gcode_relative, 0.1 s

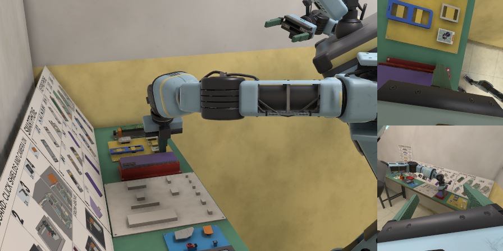R 322 -291 361, 54 84 -7, 79 -48 37, 110. L 648 47 41, 18 -36 -92, -87 -49 2, 0. Base. Camera 195 1258 501, 28 -92 -29, -96 -28 -4

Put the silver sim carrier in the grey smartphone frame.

T2 G91 G1 X-0.5 Y2.0 Z0.0
